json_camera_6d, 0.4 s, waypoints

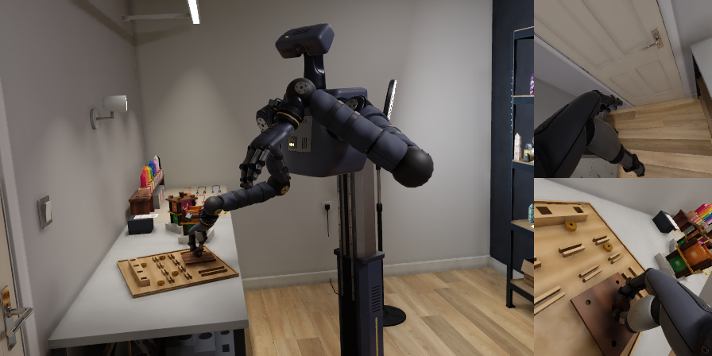R -271 291 1966, 6 99 15, -68 -7 73, 12, tips 15 35 124, 24 61 125, 6 62 125, -9 40 58, -21 39 53. L -2 4 1178, 6 99 16, 84 -14 52, 96, tips 15 12 123, 21 -106 124, 4 -106 125, -13 -107 122, -28 -104 102. Base. Camera 625, -6 -99 -16
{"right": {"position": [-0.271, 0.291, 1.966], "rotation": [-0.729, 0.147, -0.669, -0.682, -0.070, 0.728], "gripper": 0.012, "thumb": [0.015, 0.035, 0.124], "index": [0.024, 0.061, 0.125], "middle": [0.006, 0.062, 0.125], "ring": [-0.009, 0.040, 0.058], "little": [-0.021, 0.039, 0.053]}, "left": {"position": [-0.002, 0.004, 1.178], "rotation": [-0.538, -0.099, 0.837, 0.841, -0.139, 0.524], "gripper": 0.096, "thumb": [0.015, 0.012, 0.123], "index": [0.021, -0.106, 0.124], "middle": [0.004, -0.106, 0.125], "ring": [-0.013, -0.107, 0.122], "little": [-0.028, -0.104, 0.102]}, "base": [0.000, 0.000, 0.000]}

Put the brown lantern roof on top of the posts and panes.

{"right": {"position": [-0.275, 0.236, 1.968], "rotation": [-0.688, 0.151, -0.710, -0.723, -0.062, 0.688], "gripper": 0.000, "thumb": [0.016, 0.045, 0.121], "index": [0.023, 0.056, 0.123], "middle": [0.006, 0.057, 0.123], "ring": [-0.010, 0.041, 0.057], "little": [-0.021, 0.040, 0.052]}, "left": {"position": [-0.002, 0.004, 1.178], "rotation": [-0.538, -0.099, 0.837, 0.841, -0.139, 0.524], "gripper": 0.096, "thumb": [0.015, 0.012, 0.123], "index": [0.021, -0.106, 0.124], "middle": [0.004, -0.106, 0.125], "ring": [-0.013, -0.107, 0.122], "little": [-0.028, -0.104, 0.102]}, "base": [0.000, 0.000, 0.000]}
